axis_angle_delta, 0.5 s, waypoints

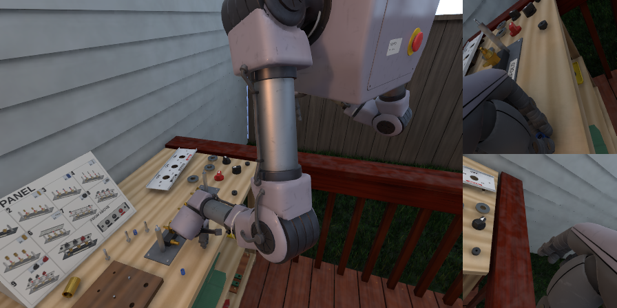R 399 -330 286, 0 0 -100, 100 0 0, 96, tips 15 -12 123, 26 105 124, 5 106 125, -16 106 122, -40 102 103. L 263 260 19, 0 0 -100, -76 64 0, 4, tips 15 -34 124, 21 -51 126, 5 -55 125, -11 -41 65, -27 -38 58. Base. Camera -257 527 686, 69 -53 -49, -63 -77 -4

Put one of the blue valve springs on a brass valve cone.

right position: 0.0 0.0 0.0
left position: 1.1 -0.6 3.0; rotation: 0.01 -0.02 -1.00 1.9; gripper: 0.0; thumb: 0.0 -0.8 -0.2; index: 0.0 0.3 -0.1; middle: 0.0 0.5 -0.2; ring: 0.0 -0.1 -0.6; little: 0.0 0.0 -0.4
base: 0.0 0.0 0.0
